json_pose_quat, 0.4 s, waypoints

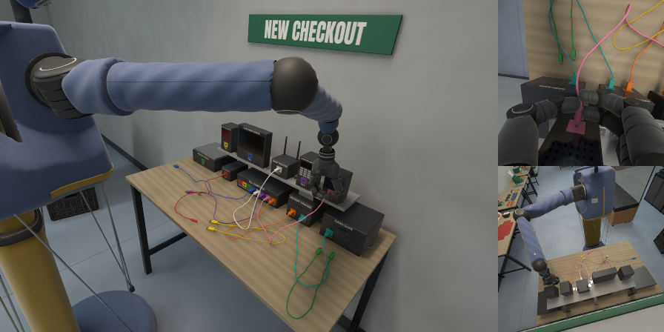R 763 -698 206, 4 -12 -99, 0 99 -12, 0, tips 0 -12 157, 15 5 159, -15 12 160. Base. Camera -146 -1050 787, 68 58 -45, 67 -74 6
{"arm": {"position": [0.763, -0.698, 0.206], "rotation": [0.021, 0.001, 0.998, -0.062], "gripper": 0.000, "thumb": [0.000, -0.012, 0.157], "index": [0.015, 0.005, 0.159], "middle": [-0.015, 0.012, 0.160]}, "base": [0.000, 0.000, 0.000]}

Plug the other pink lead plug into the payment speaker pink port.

{"arm": {"position": [0.775, -0.698, 0.210], "rotation": [0.020, 0.001, 0.998, -0.059], "thumb": [0.000, -0.006, 0.155], "index": [0.015, 0.001, 0.157], "middle": [-0.015, 0.006, 0.157]}, "base": [0.000, 0.000, -0.001]}
